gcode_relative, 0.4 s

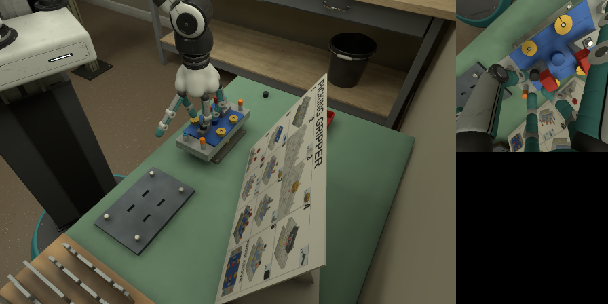R 426 359 126, 0 -2 -100, 92 39 -1, 28, tips 0 -22 146, 113 -37 129, 13 18 146, -13 18 146, -113 -37 129. Base. Camera 961 76 636, -56 38 -73, 58 82 -2

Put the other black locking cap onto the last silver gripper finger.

G91 G1 X-17.3 Y57.7 Z44.9 A0.2 B-0.1 C-0.8 S28.8
